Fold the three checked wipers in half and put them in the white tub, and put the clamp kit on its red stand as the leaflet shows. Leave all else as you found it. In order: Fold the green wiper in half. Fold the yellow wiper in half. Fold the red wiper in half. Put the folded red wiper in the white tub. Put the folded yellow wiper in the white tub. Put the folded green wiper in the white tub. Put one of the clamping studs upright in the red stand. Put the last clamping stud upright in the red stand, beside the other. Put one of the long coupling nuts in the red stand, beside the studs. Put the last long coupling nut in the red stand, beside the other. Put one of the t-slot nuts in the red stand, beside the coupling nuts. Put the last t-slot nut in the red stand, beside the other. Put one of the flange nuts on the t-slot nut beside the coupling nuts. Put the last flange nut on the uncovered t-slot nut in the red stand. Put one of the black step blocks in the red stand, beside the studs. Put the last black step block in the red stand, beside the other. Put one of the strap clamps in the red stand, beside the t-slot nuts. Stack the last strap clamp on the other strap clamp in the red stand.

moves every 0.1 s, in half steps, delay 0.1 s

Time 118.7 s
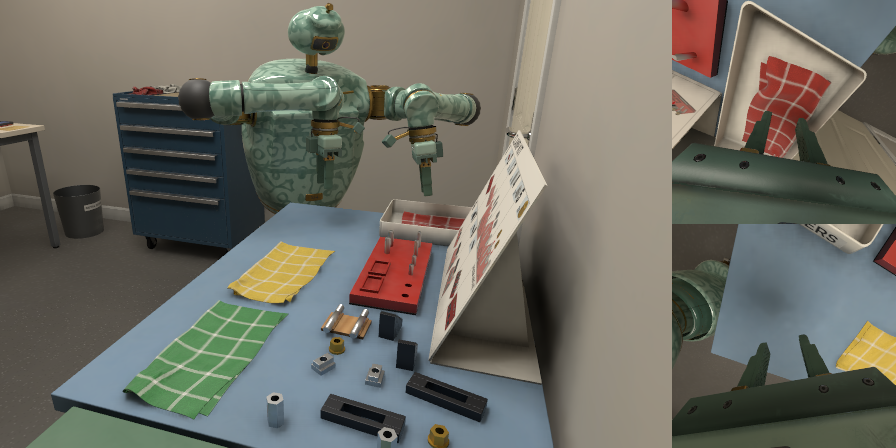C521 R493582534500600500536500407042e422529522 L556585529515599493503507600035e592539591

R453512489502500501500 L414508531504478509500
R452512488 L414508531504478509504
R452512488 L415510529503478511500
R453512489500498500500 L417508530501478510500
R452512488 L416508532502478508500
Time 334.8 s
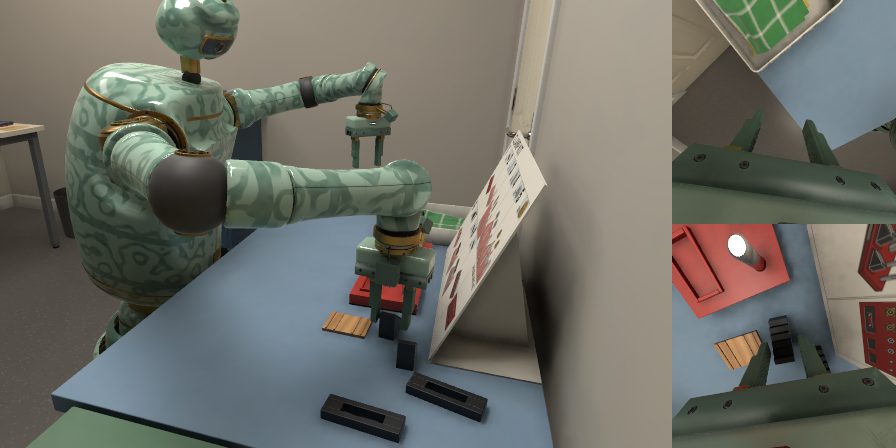C521 R524601410500600500591500459039e461538374 L522575556500600500409500458055e479531614

hold
R497500499500500500494
R496500500500500500461
hold
R498498501
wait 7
R497480502
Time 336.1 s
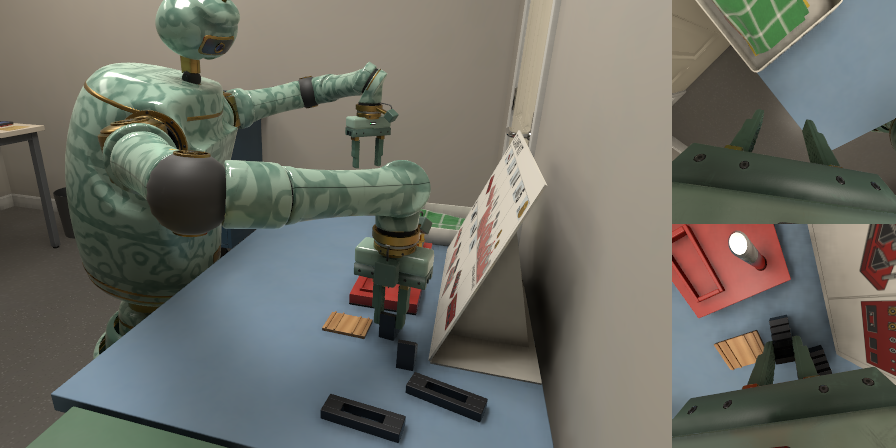C521 R524601410500600500591500459025e460538374 L522575556500600500409500458055e479531614

R498464504
R497456506
R494458510
R489460520500496500500
R484462532500492500500
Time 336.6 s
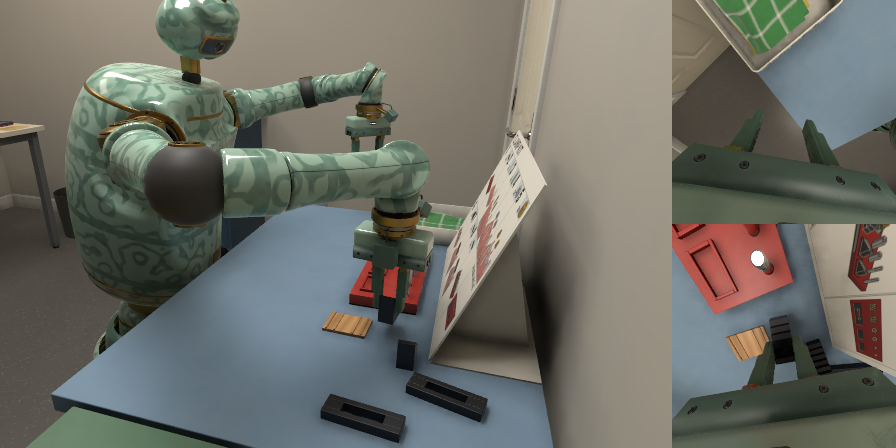C521 R523594411500600500591500459025e460535374 L522575556500600500409500458055e479531614

R481468543500492500500
R481474552500492500500
R485482562502490499500
R488490569503490501500
R491498569501490502500
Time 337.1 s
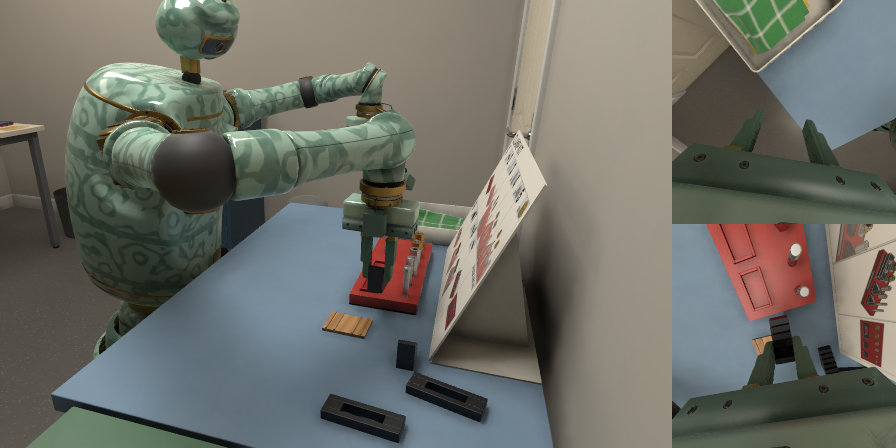C521 R519587423500600500594500467025e463532376 L522575556500600500409500458055e479531614

R495504565500490500500
R495510549
R497512532
R500514516
R499514507
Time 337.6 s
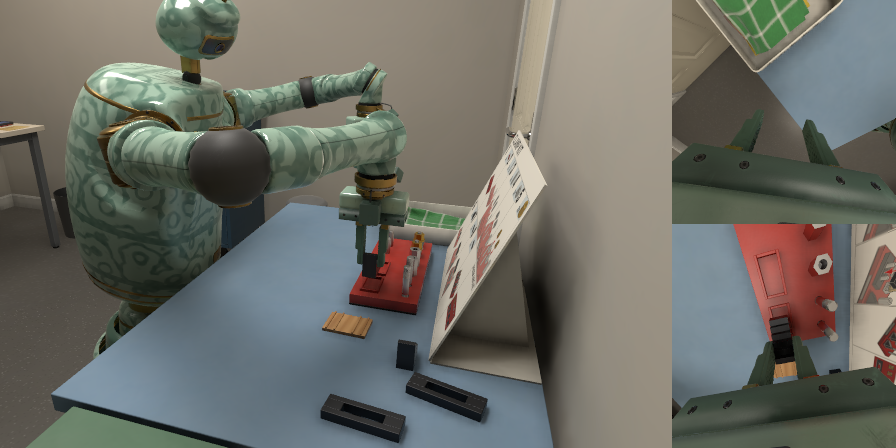C521 R517589438500600500596500472025e470532382 L522575556500600500409500458055e479531614

R499512503
R499508503
R498506501
hold
R499500498
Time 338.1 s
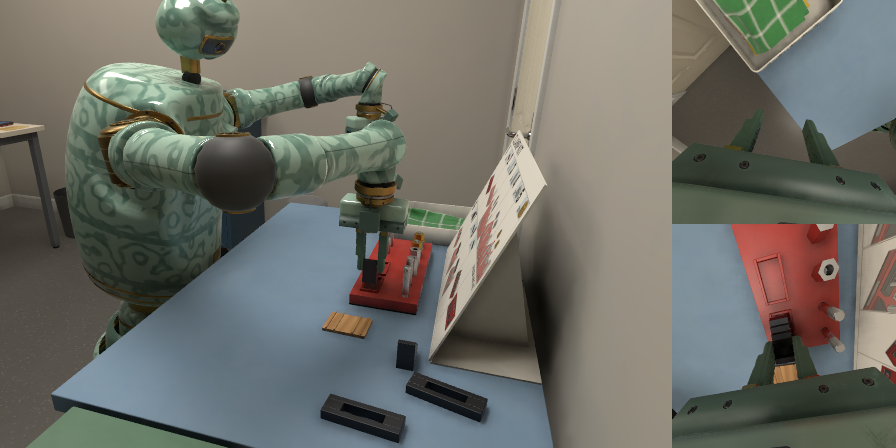C521 R518592439500600500596500472025e471534382 L522575556500600500409500458055e479531614

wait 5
R500498500
hold
R500500500
R500502500
R500502500
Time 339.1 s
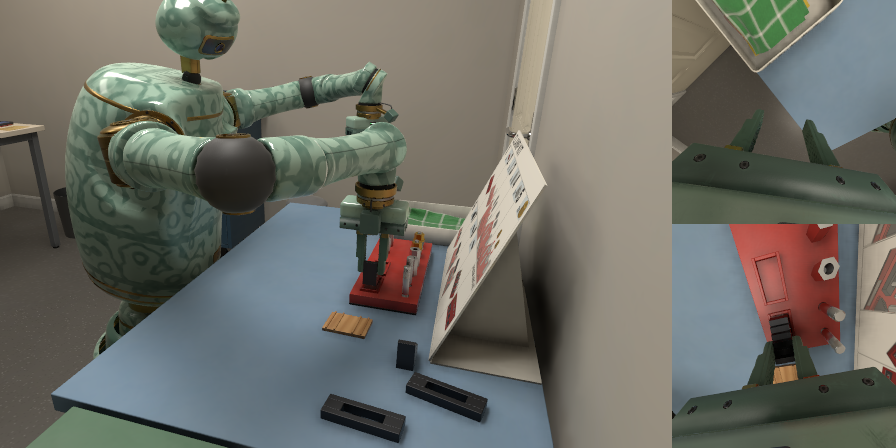C521 R518593439500600500596500472025e471534382 L522575556500600500409500458055e479531614

R500502500
R500502500
R498504501
R498504501
R498504501
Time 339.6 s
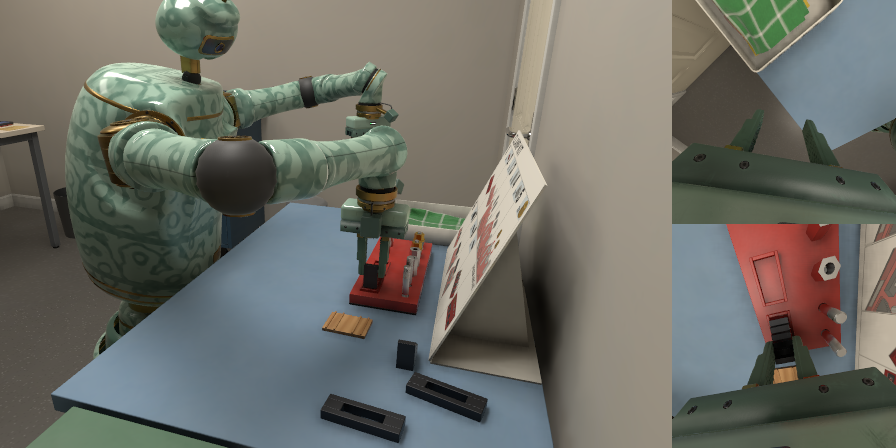C521 R518595439500600500596500472025e471535382 L522575556500600500409500458055e479531614

R500502500
R499502498
R497504499
R498504501
R498506501
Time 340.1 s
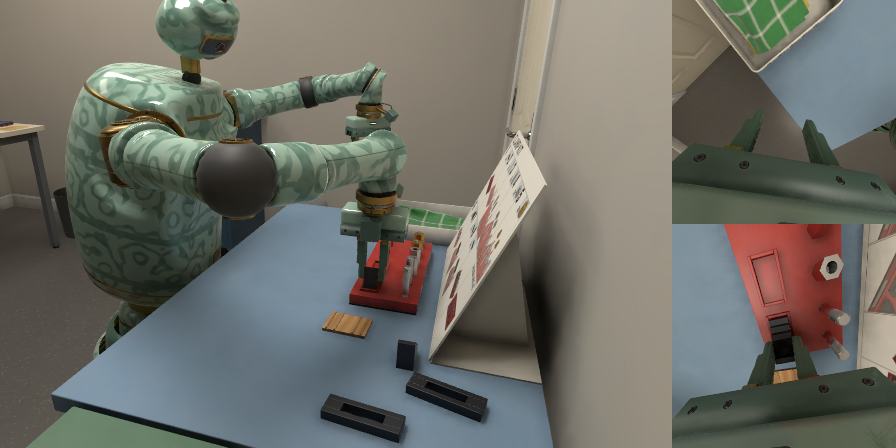C521 R518596439500600500596500472025e471536382 L522575556500600500409500458055e479531614

R498498501
hold
hold
hold
hold
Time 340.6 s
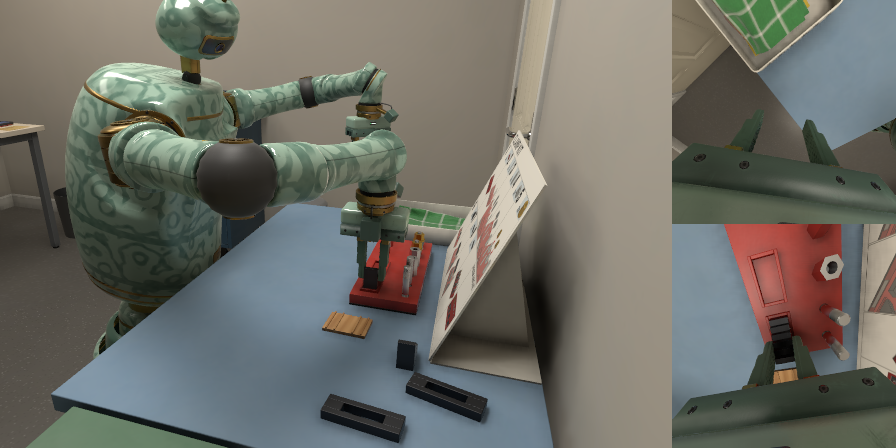C521 R518596439500600500596500472025e471536382 L522575556500600500409500458055e479531614

hold
R498498501500500500511
hold
hold
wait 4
R499482498
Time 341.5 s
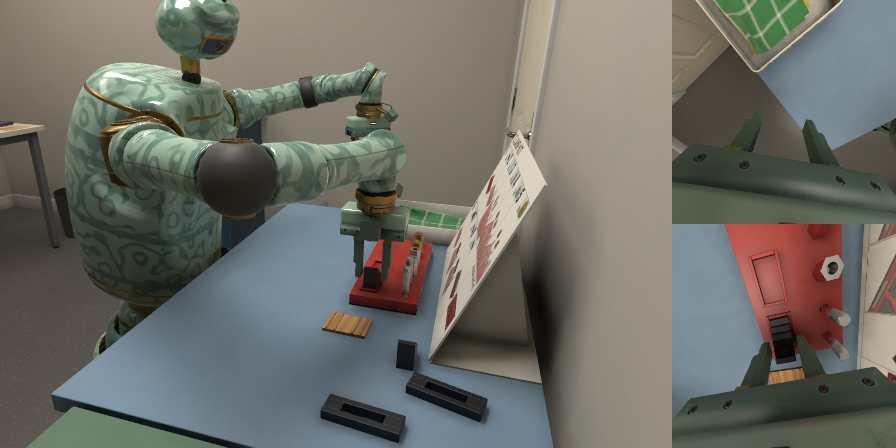C521 R518596439500600500596500472036e472536382 L522575556500600500409500458055e479531614

R499466498
R499458494
R500460484
R500464468
R500470452
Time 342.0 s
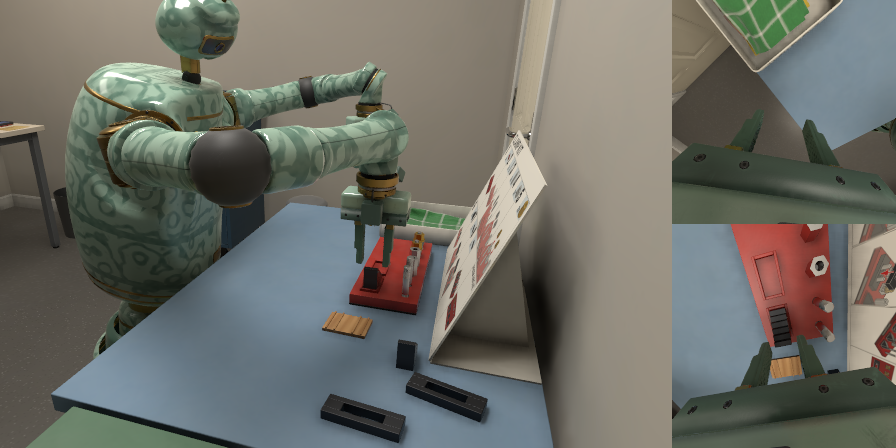C521 R518587436500600500596500472036e470532382 L522575556500600500409500458055e479531614

R504480438
R508490429
R510500425
R512504424
R512506424
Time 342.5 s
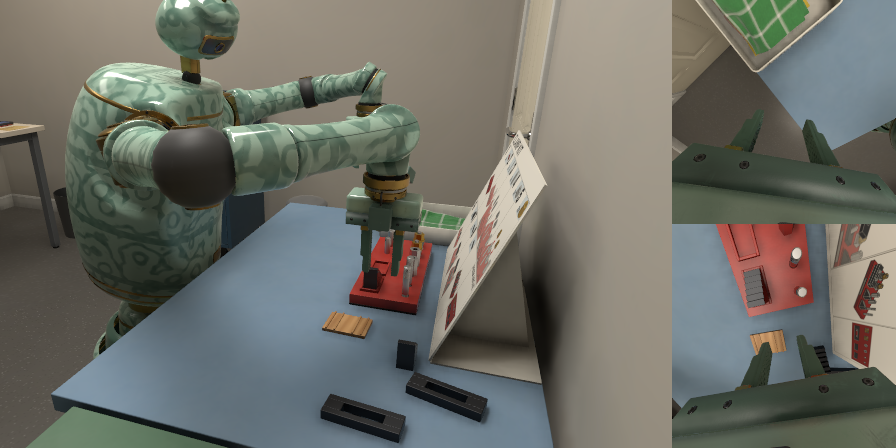C521 R520584418500600500596500472036e462531376 L522575556500600500409500458055e479531614

R513508426
R514510428
R517514428
R518520435
R519526445
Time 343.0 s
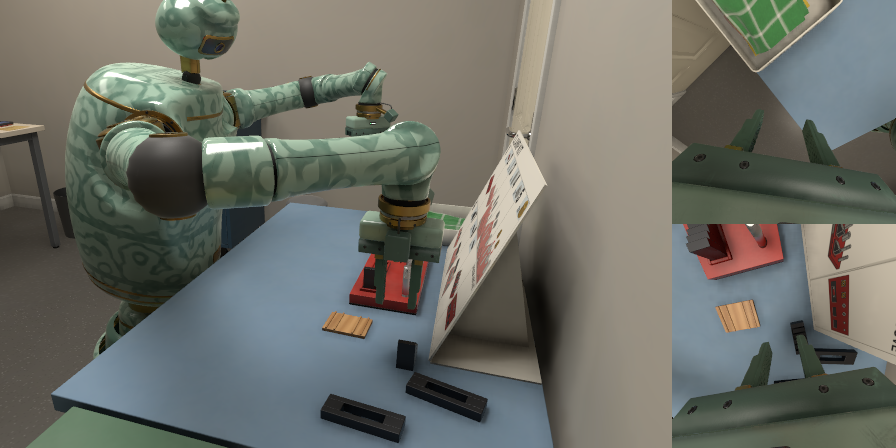C521 R525587399500600501596501472036e457532372 L522575556500600500409500458055e479531614

R515528462
R511526475
R506524490
R501524497
R498526501
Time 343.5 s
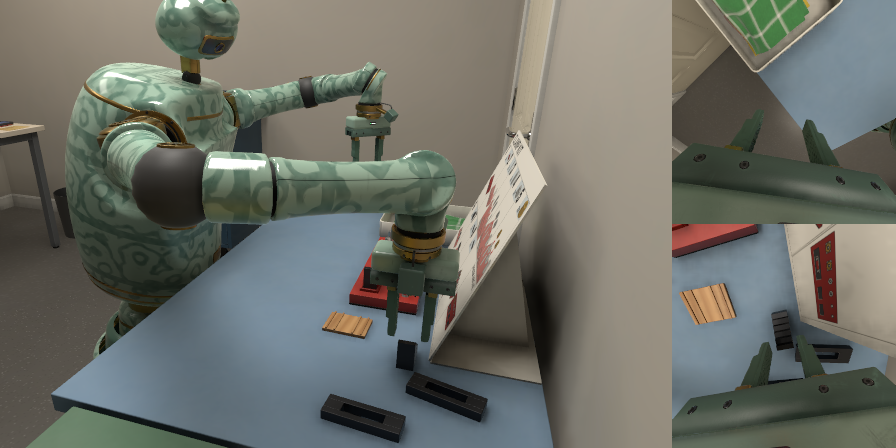C521 R528595391500600500596501472036e457535372 L522575556500600500409500458055e479531614

R498524501
R498520501
R498516501
R500508500
hold
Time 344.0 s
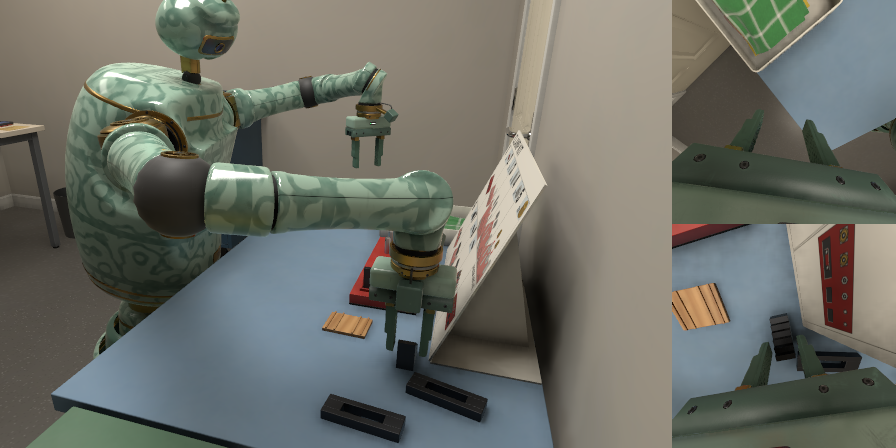C521 R528601391500600500596500472036e458538372 L522575556500600500409500458055e479531614

hold
hold
R498500501500500500464
hold
hold
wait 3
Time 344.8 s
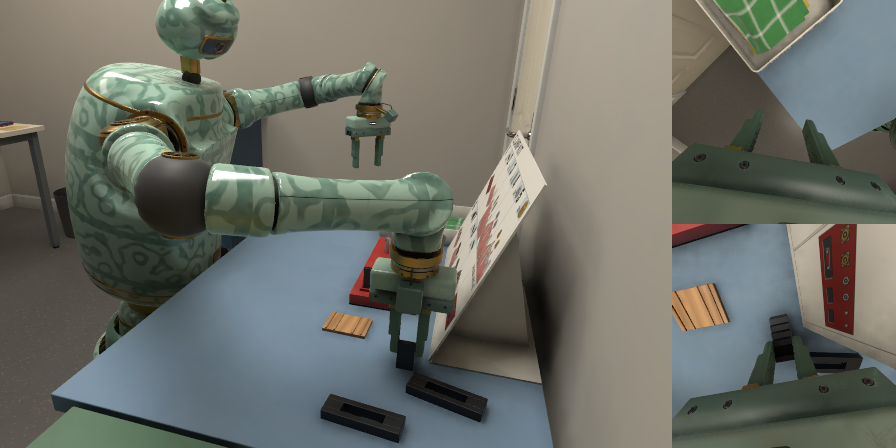C521 R528601391500600500596500472025e458538372 L522575556500600500409500458055e479531614

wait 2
R497484499
R496468500
R494460506
R493458511
R489456520
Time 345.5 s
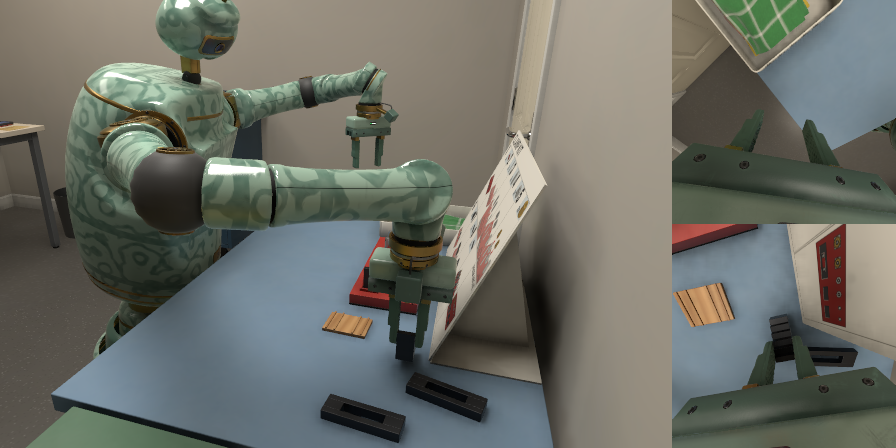C521 R527596392500600500596500472025e457536372 L522575556500600500409500458055e479531614

R485454529
R482456538
R482460545
R482466554
R481470559
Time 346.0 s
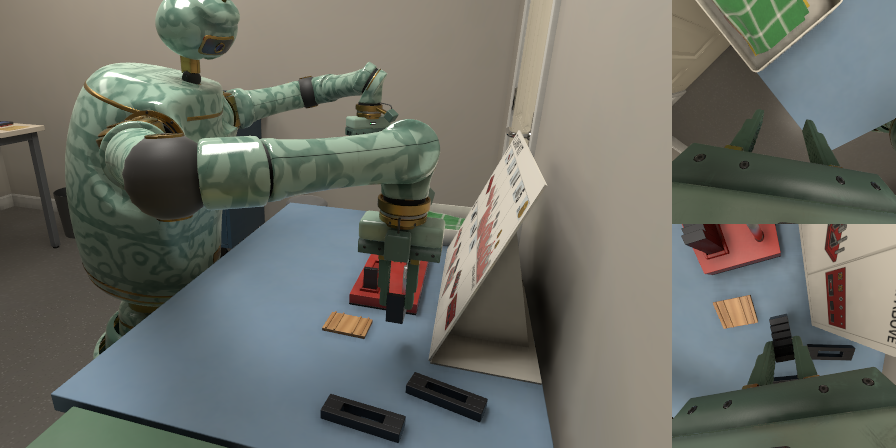C521 R523585400500600500596500472025e456532372 L522575556500600500409500458055e479531614

R478472563
R479476565e512486509
R481480568e520486514
R487484565e524484518
R492488567e528488521
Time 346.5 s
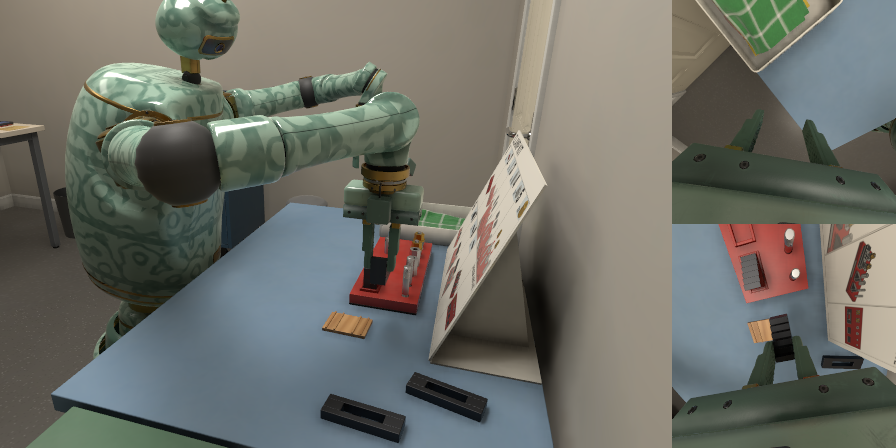C521 R518579417500600500596500472025e459529374 L522575556500600500409500458055e479531614

R498492565
R503498565
R505502566
R507504565
R509506564
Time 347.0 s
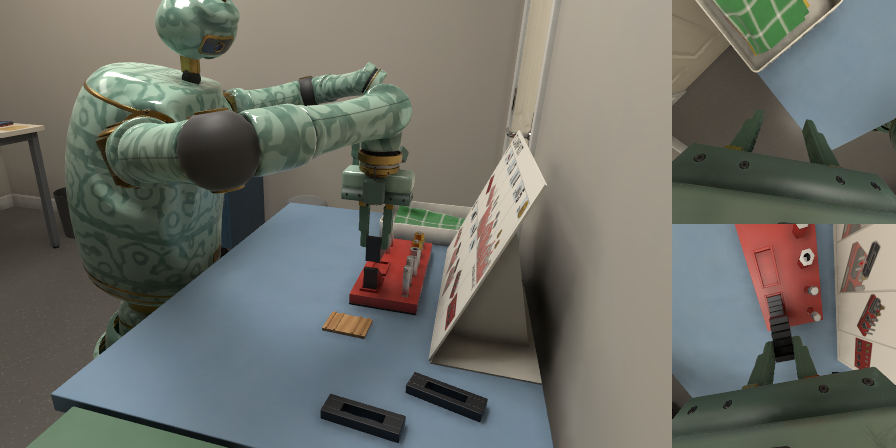C521 R518578434500600500596500472025e468527381 L522575556500600500409500458055e479531614

R511514560
R511522556
R512526549
R509526541
R508526530
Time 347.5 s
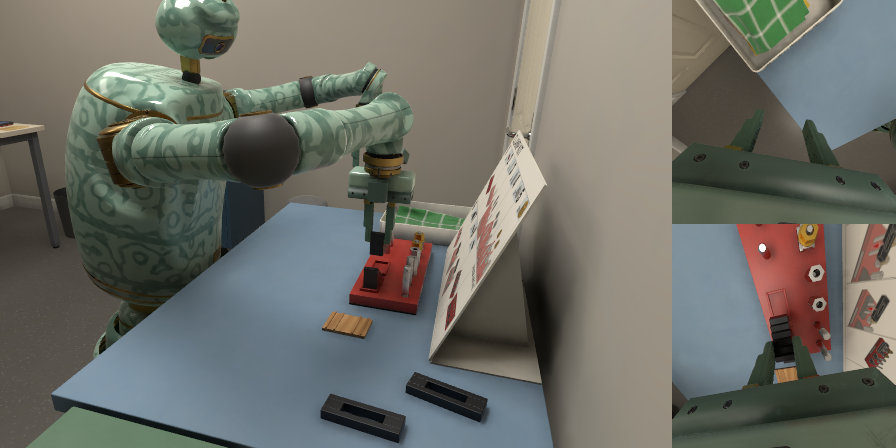C521 R521583450500600500596500472025e478529391 L522575556500600500409500458055e479531614

R505524520
R501520511
R499518505
R499514503
R498508501
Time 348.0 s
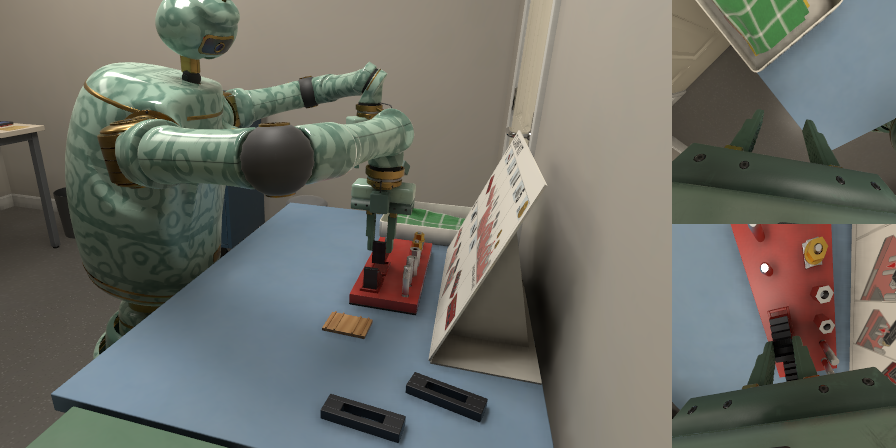C521 R523590455500600500596500472025e482533394 L522575556500600500409500458055e479531614

R498504501
R498502501
R500500500
hold
hold
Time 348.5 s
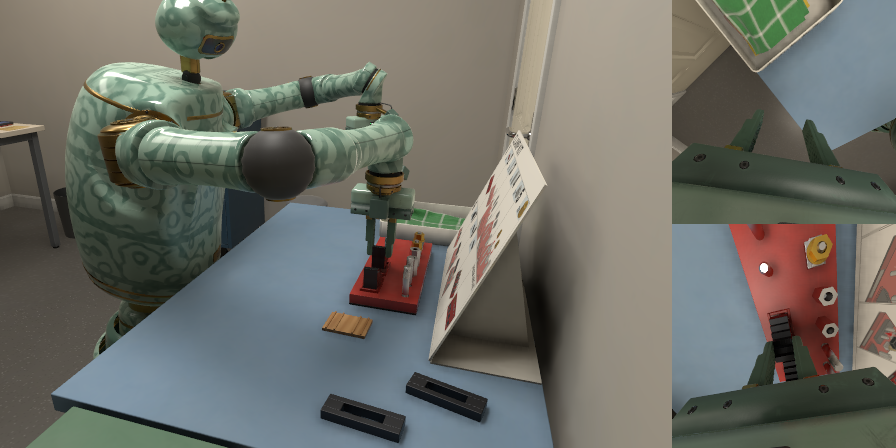C521 R523592456500600500596500472025e482534395 L522575556500600500409500458055e479531614

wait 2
R497498499
hold
R497500499
hold
R498500501
R498502501
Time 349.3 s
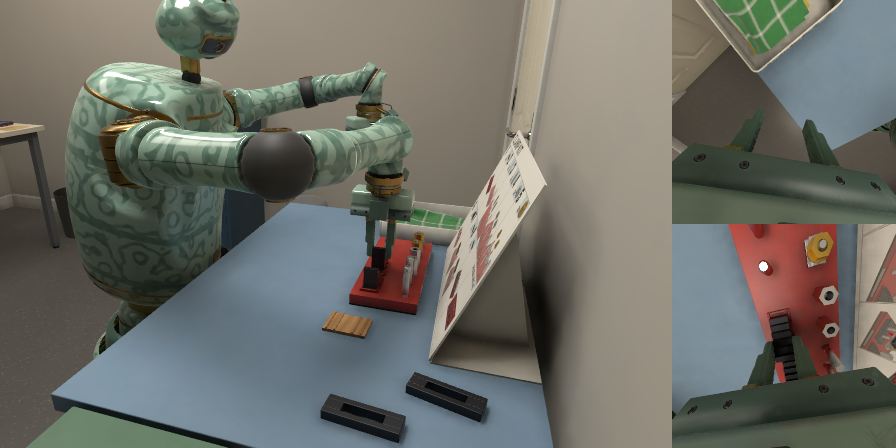C521 R523593455500600500596500472025e482534394 L522575556500600500409500458055e479531614

R500504500
R500502500
R497502499
R497504499
R497504499
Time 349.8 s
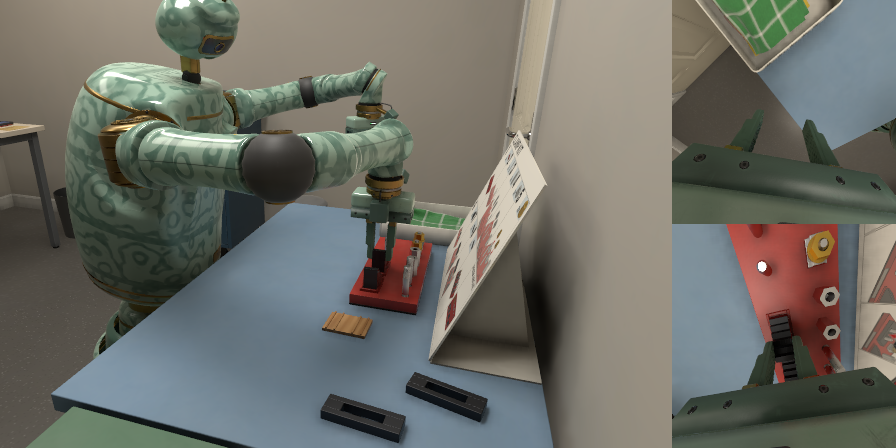C521 R523594455500600500596500472025e482535394 L522575556500600500409500458055e479531614

R498504501
R498502501
R500502500
R500504500
R500498500
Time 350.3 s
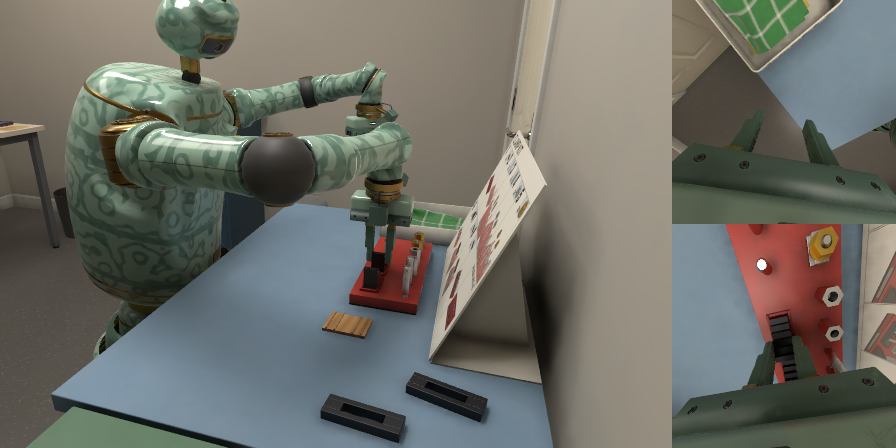C521 R523595455500600500596500472025e482536394 L522575556500600500409500458055e479531614

hold
hold
hold
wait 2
R498498501500500500511
hold
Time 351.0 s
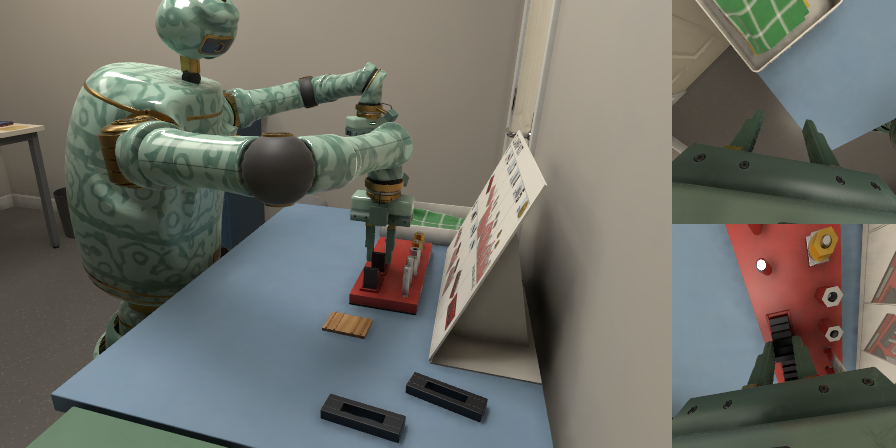C521 R523595455500600500596500472025e482536394 L522575556500600500409500458055e479531614

hold
R499500498
hold
hold
hold
R498482501
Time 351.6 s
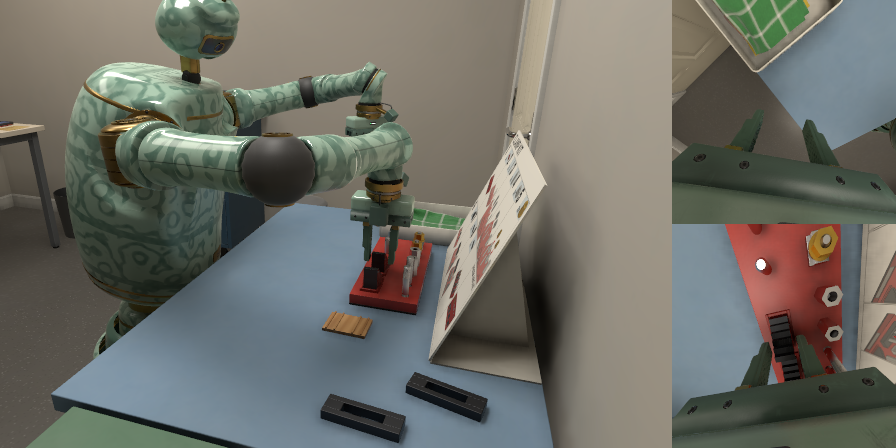C521 R523595455500600500596500472036e482536394 L522575556500600500409500458055e479531614

R498466501
R498460497
R498464492
R496466484500506500500
R494468478500514500500
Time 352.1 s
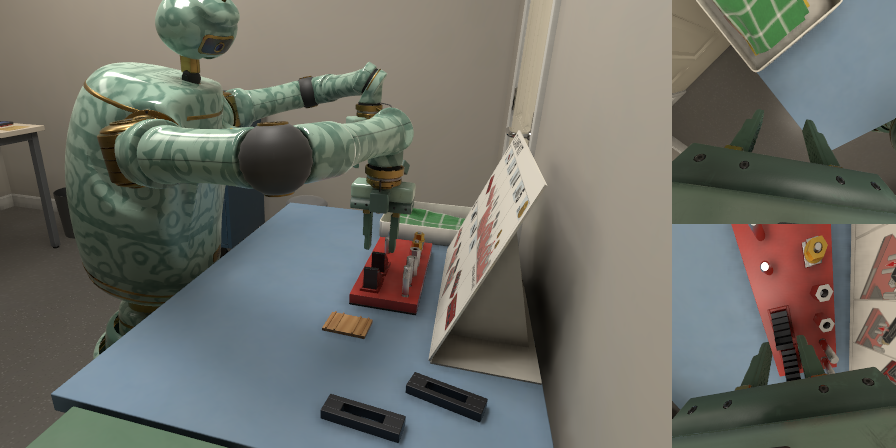C521 R523588455500600500596500472036e481532394 L522575556500600500409500458055e479531614

R492474470498518501500
R491478464498518501500
R491484459500522500500
R490490458500526500503
R489494456500528500500
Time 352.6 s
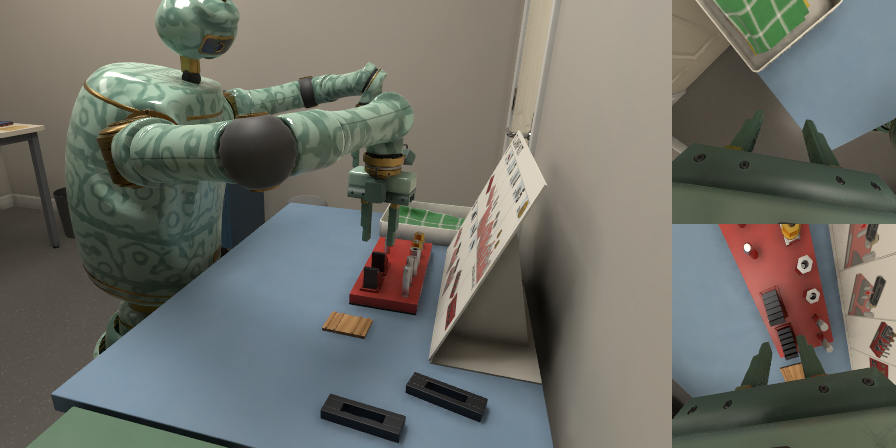C521 R521582446500600500590500457036e476529388 L522575556500600500409500458055e479531614

R489498453500530500500
R488498451498530501500
R488498451498530501503
R489498453500530500500
R489500453500528500500
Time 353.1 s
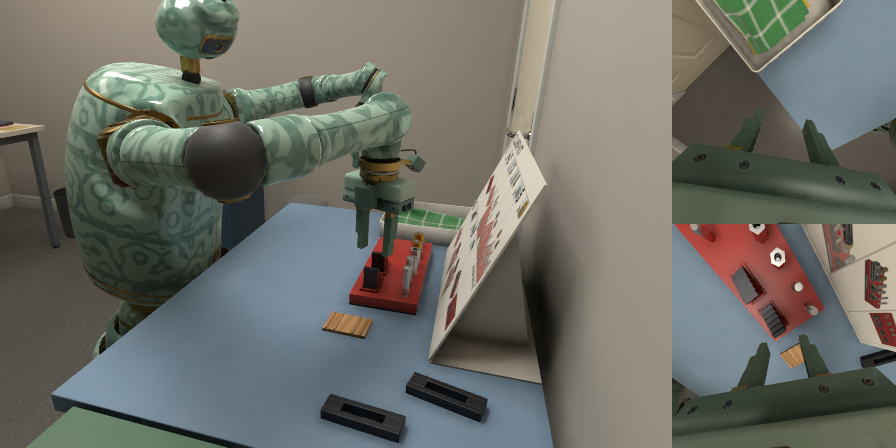C521 R518581433500600500575500434042e468530380 L522575556500600500409500458055e479531614

R488500451500528500500
R489498453498530501500
R489498453498530501500
R490502450500528500503
R490504446500528500500
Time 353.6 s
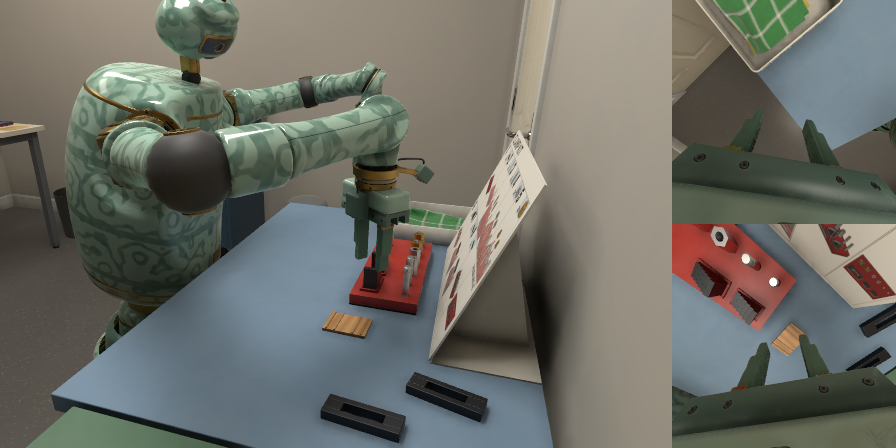C521 R516581421500600500555500416042e460532374 L522575556500600500409500458055e479531614

R492506445500528500500
R492508442500530500500
R493510439498530501500
R493510439498528501500
R494510441500528500500
